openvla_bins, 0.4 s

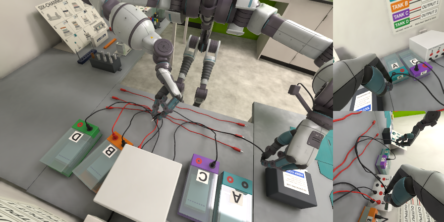R -33 12 616, -52 86 3, 77 48 -43, 0, tips 21 43 153, 24 70 155, 9 55 78. L 328 155 510, -29 53 80, 33 -73 60, 0, tips 21 -46 152, 24 -72 154, 9 -55 79. Base. Camera 632, 4 -62 -78

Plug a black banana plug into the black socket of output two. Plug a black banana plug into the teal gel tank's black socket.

143 149 116 129 112 107 0 128 128 128 128 129 129 128 128 128 127 142 111 139 108 145 1 128 128 128 128 128 128 128 128 128 128 128 128
